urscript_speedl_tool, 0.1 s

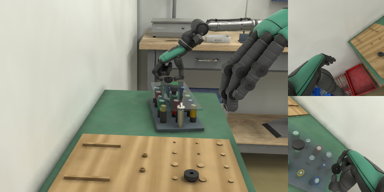R 92 330 1182, 0 100 1, -100 0 -2, 22, tips 17 21 106, 17 73 107, 6 43 74, -10 40 66, -22 40 60. L 168 133 405, 0 100 -1, 100 0 -2, 96, tips 15 12 123, 21 -106 124, 4 -106 125, -13 -107 122, -28 -104 102. Base. Camera 1227, 0 31 95, 100 -1 0

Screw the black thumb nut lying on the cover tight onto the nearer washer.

speedl(in_tool([0.000, 0.000, 0.000, 0.00, 0.00, 0.00]), a=5) # right
rq_move(200) # right
set_thumb([0.001, 0.019, -0.001]) # right
set_index([0.000, -0.020, 0.000]) # right
set_middle([0.000, 0.000, 0.000]) # right
set_ring([0.000, 0.000, 0.000]) # right
set_little([0.000, 0.000, 0.000]) # right
speedl(in_tool([0.000, 0.000, 0.000, 0.00, 0.00, 0.00]), a=5) # left
rq_move(0) # left
set_thumb([0.000, 0.000, 0.000]) # left
set_index([0.000, 0.000, 0.000]) # left
set_middle([0.000, 0.000, 0.000]) # left
set_ring([0.000, 0.000, 0.000]) # left
set_little([0.000, 0.000, 0.000]) # left
set_base([0.000, 0.000, 0.00])
